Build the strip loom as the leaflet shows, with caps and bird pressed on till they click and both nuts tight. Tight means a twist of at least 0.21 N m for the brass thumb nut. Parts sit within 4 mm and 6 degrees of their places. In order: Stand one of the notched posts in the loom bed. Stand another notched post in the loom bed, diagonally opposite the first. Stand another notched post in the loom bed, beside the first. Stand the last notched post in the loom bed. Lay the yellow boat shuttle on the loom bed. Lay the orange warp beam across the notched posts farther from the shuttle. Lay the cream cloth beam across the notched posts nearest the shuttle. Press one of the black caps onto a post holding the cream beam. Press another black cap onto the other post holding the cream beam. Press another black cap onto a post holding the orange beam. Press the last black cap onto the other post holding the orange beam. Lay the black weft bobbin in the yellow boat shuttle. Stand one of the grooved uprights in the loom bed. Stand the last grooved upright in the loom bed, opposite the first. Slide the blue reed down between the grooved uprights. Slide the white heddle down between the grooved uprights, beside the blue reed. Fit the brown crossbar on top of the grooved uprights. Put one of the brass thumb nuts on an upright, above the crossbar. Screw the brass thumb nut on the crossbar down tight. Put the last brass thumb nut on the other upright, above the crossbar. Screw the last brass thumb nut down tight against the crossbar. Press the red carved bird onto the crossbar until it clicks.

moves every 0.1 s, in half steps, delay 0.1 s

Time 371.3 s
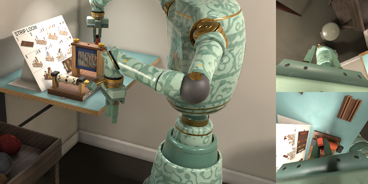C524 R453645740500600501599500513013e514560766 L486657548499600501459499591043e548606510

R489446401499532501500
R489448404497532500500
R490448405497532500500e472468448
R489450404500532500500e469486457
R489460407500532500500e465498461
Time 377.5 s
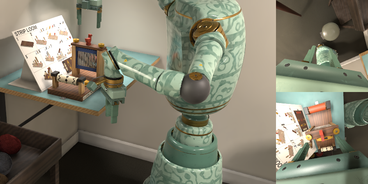C524 R448614697501600500593500464090e500547746 L486657548499600501459499591043e548606510

done
